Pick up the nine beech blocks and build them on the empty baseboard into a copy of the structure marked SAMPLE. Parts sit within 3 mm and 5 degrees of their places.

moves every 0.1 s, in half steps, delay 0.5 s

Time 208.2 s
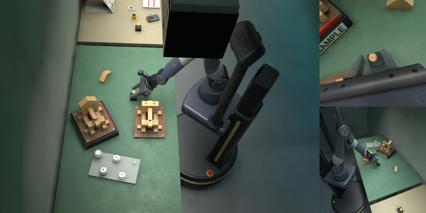C559 R491889506433574502504501600046e568771510

hold
hold
hold
R503496501
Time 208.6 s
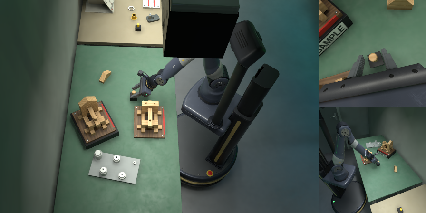C559 R491889506433574502504501600046e567771510

R503482501
R501468504
R501464504
R501466502
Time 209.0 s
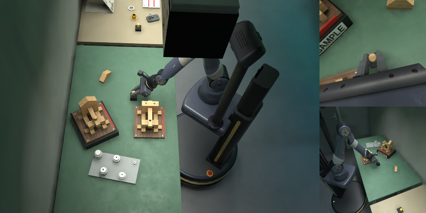C559 R491889506433574502504501600019e567771510

R501466502
R503466501
R503472501
R500486500
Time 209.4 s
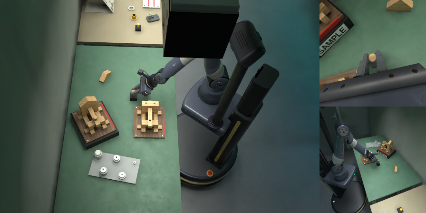C559 R491886506433574502504501600018e571769510

R500496500
hold
hold
R503478495499496504500
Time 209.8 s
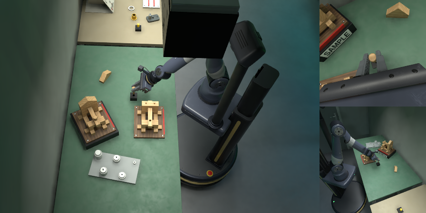C559 R491879506433574502504501600018e578767511

R504456486497492511500
R510436472496486514500
R514426458495478516500
R522428445495472516500
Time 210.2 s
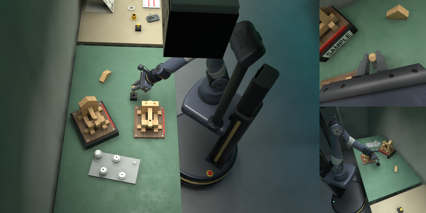C559 R491877506433574502504501600018e580766511

R527434434496468514500
R530442429497466509500
R533454426499464504500
R534464424503464501500
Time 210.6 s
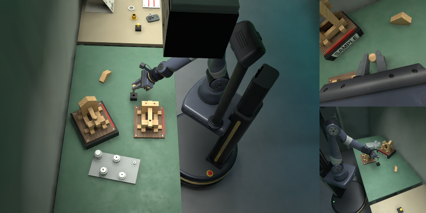C559 R491869503428570497498502600018e587764512

R537476425504464499500
R539486424505464496500
R541496424506464494500
R539510426510466491500
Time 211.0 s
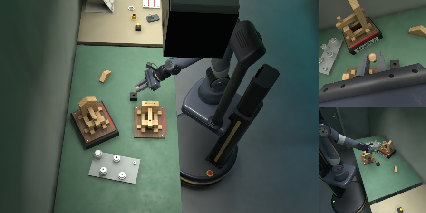C559 R497854489424561478475504597018e602762514

R538524429511468488500
R532536443510476486500
R523542461508484487500
R514540479505490490500
